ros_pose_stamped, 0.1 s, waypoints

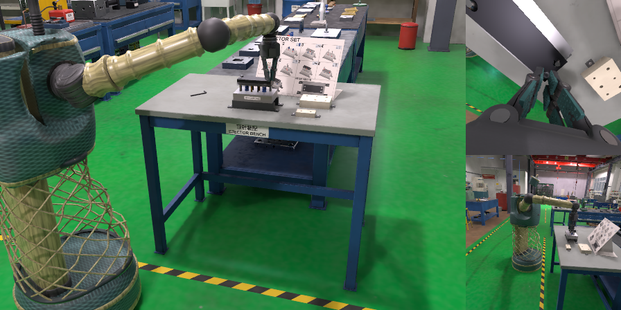R 865 -432 157, -4 -5 -100, 83 -56 0, 12. Base. Camera -621 -1765 706, 62 66 -42, 72 -69 -3
pose: {position: {x: 0.8645, y: -0.4317, z: 0.1565}, orientation: {x: 0.884, y: 0.467, z: -0.027, w: 0.014}}
gripper: {position: 0.0118}
base: {forward: 0.0000, left: 0.0000, turn_left: 0.000}

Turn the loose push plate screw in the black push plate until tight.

pose: {position: {x: 0.8578, y: -0.4243, z: 0.1578}, orientation: {x: 0.986, y: 0.166, z: -0.030, w: 0.004}}
gripper: {position: 0.0000}
